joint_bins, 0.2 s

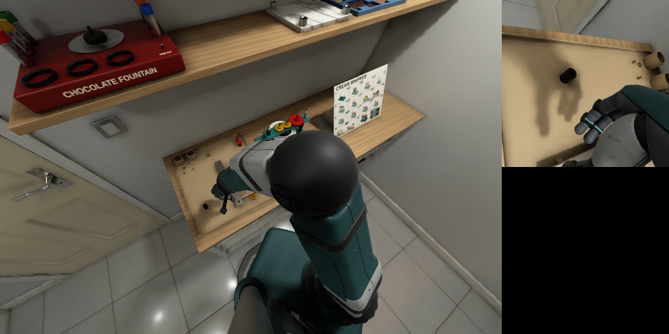R joints -73 29 124 8 -21, 185 412 75, 12 -32 -94, 0 95 -33, 33, tips 15 23 125, 24 71 125, 6 71 125. Torso joints 704. Base. Head 27 59. Camera 0 204 780, 46 24 -86, 46 -89 0

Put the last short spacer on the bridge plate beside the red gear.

116 131 130 100 154 87 128 128 128 128 128 128 128 128 128 128 128 128 128 128 128
